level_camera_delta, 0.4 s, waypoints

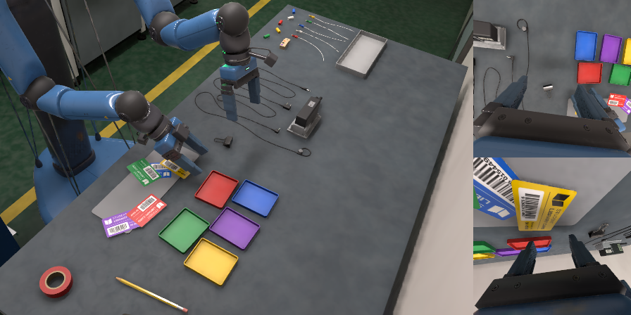R -41 815 714, 72 68 -12, 17 -1 99, 65. L 69 702 805, 19 95 -26, -59 -10 -80, 94. Camera 851, 5 74 67, 100 -7 0

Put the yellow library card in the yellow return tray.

R486489493499528502500
